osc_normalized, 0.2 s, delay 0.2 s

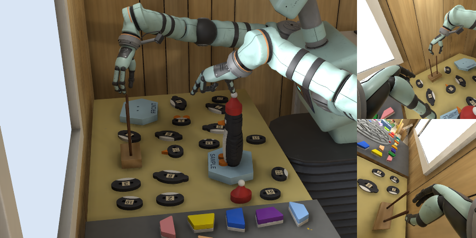R 686 61 226, 0 2 -100, 50 87 1, 30, tips 13 18 104, 18 61 105, 3 61 105. L 465 269 291, 0 -50 -87, -100 0 0, 61, tips 13 11 103, 13 -89 104, 5 -36 63. Base. Camera 625 1424 805, -6 -89 -45, -100 8 -2

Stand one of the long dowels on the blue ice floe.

[0.007, -0.006, -0.076, 0.000, 0.000, 0.000, 0.52, 0.000, 0.013, 0.000, 0.000, -0.013, 0.000, 0.000, -0.015, 0.000, 0.000, 0.000, 0.000, 0.000, 0.000, 0.000, -0.51, 0.000, 0.000, 0.000, 0.000, 0.000, 0.000, 0.000, 0.000, 0.000, 0.000, 0.000, 0.000]
